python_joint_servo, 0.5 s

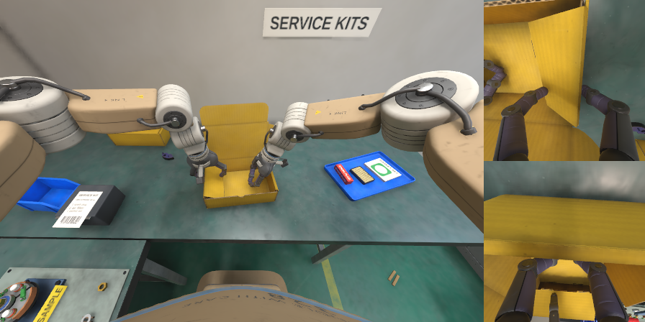R joints 99 3 -126 71 -36 23 -19, 456 -34 819, -1 35 -94, -99 -12 -4, 0, tips 0 -7 146, 0 5 146. L joints 96 13 -102 87 -71 -4 81, 454 111 857, 18 -9 -98, -11 99 -11, 50, tips 0 32 146, 0 -35 146. Torso joints 465. Base. Head 0 48. Camera 102 0 1333, 67 0 -75, 0 -100 0
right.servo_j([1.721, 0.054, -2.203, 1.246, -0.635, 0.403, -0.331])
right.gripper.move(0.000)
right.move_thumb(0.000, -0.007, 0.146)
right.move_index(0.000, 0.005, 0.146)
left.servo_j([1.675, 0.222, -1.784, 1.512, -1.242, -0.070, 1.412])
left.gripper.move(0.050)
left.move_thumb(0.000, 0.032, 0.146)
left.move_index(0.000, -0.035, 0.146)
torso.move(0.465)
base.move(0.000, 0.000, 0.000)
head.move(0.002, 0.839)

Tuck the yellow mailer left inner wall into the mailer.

right.servo_j([1.707, 0.048, -2.211, 1.233, -0.634, 0.402, -0.334])
right.move_thumb(0.000, 0.002, 0.142)
right.move_index(0.000, -0.009, 0.140)
left.servo_j([1.661, 0.173, -1.826, 1.531, -1.271, -0.163, 1.473])
left.gripper.move(0.025)
left.move_thumb(0.000, 0.021, 0.144)
left.move_index(0.000, -0.019, 0.144)
